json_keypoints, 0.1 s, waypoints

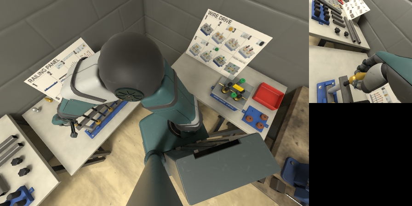R 224 533 230, 6 5 -100, 26 96 6, 12, tips 15 32 124, 24 59 125, 6 60 125. Base. Camera -6 158 814, 35 -10 -93, -28 -96 0
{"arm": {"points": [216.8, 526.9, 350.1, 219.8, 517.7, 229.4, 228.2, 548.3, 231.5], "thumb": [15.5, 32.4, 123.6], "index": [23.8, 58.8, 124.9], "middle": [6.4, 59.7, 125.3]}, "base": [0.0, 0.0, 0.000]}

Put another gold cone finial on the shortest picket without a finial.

{"arm": {"points": [217.5, 526.0, 341.9, 221.1, 522.5, 221.6, 226.4, 542.0, 222.9], "thumb": [15.9, 40.4, 121.7], "index": [22.9, 54.3, 123.9], "middle": [6.0, 53.9, 122.4]}}
